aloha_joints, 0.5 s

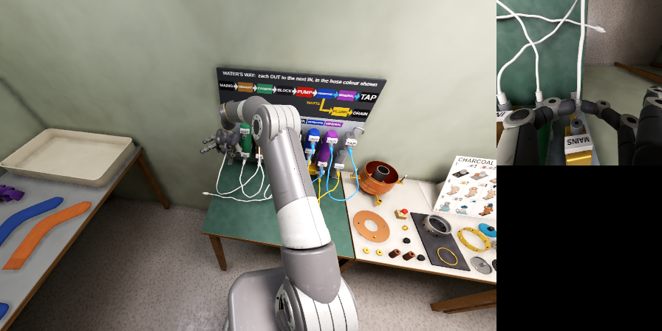R joints -2 57 14 67 -22 57 -73, 784 157 966, 14 13 -98, 31 93 17, 6, tips 0 -18 157, 30 119 162, 0 12 160, -30 126 156. Torso joints 844. Base. Head -8 48. Camera 18 146 1712, 66 -9 -74, -14 -99 0
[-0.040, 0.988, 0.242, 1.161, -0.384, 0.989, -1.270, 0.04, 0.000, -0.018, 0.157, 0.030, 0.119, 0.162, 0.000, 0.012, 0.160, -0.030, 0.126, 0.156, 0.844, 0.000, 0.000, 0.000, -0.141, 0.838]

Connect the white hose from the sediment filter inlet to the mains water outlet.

[-0.040, 1.021, 0.237, 1.101, -0.391, 1.021, -1.284, 0.00, 0.000, 0.002, 0.145, 0.030, 0.122, 0.159, 0.000, -0.020, 0.137, -0.030, 0.126, 0.156, 0.844, 0.000, 0.000, 0.000, -0.141, 0.838]
